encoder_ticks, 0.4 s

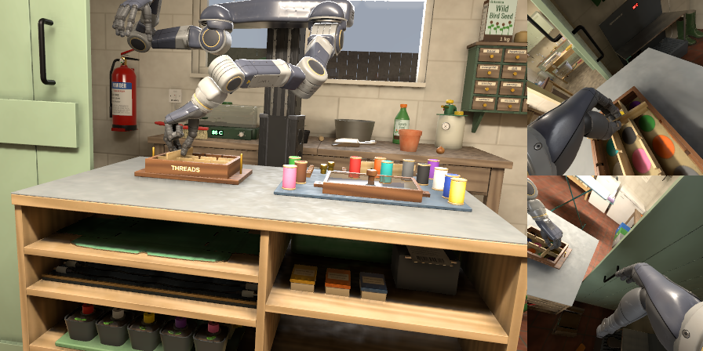R joints 79 94 -47 113 89 -97 34, 405 -311 1280, 0 0 -100, 100 0 0, 96, tips 15 -12 123, 21 106 124, 4 106 125, -13 107 122, -28 104 102. L joints 1 65 -48 29 83 -73 -71, 608 -19 963, -7 -8 -99, -10 99 -8, 0, tips 13 -42 124, 22 -54 125, 5 -54 124, -10 -43 56, -22 -41 51. Torso joints 688. Base. Camera 1567 587 1115, -92 -36 -18, -37 93 5
2946,3115,1513,3334,3064,939,2434,96,15,-12,123,21,106,124,4,106,125,-13,107,122,-28,104,102,2059,2787,1502,2375,2994,1216,1240,0,13,-42,124,22,-54,125,5,-54,124,-10,-43,56,-22,-41,51,688,0,0,2048

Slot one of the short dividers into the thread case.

2946,3114,1512,3333,3063,939,2433,96,15,-12,123,21,106,124,4,106,125,-13,107,122,-28,104,102,2046,2792,1505,2357,2995,1220,1236,0,16,-75,105,19,-35,115,5,-38,115,-10,-43,56,-22,-41,51,688,0,0,2048
